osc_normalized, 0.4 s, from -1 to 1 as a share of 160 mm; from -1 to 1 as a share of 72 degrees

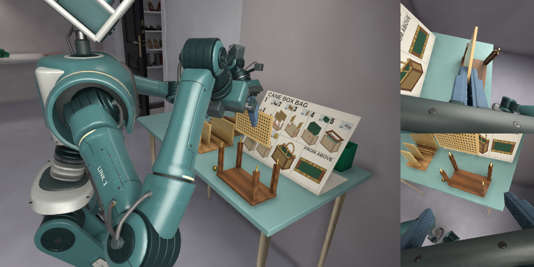R 352 -277 1121, 50 50 -71, 71 -70 1, 110. L 552 -68 1041, 15 -67 -72, -98 -22 0, 3. Base. Camera 107 -795 1321, 29 87 -40, 95 -31 2

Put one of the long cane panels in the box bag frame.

[0.000, 0.000, 0.000, 0.000, 0.000, 0.000, -1.00, -0.077, -0.196, 0.003, 0.000, 0.000, 0.000, 1.00, 0.000, 0.000, 0.000]
